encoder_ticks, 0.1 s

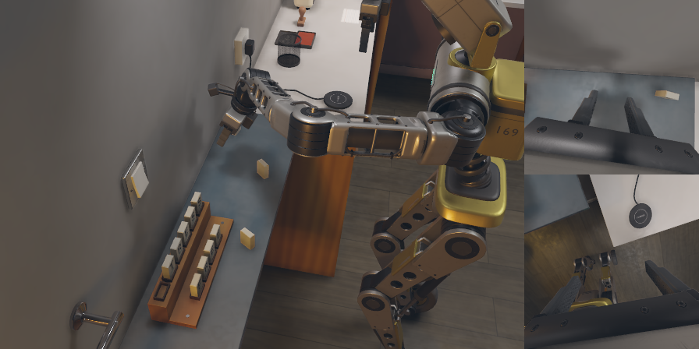R joints 123 61 -89 127 -59 104 -111, 300 -220 281, 0 0 -100, 0 -100 0, 110. L joints 97 25 -106 80 78 -63 56, 599 110 108, 42 -2 -91, -7 -100 0, 47. Torso joints 421. Camera 171 1117 983, 22 -70 -68, -95 -31 1
3443,2744,1036,3488,1375,3228,789,110,3151,2328,841,2953,2935,1327,2687,47,421

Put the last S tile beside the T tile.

3441,2745,1035,3490,1373,3226,788,110,3118,2208,846,2844,2929,1339,2695,47,423
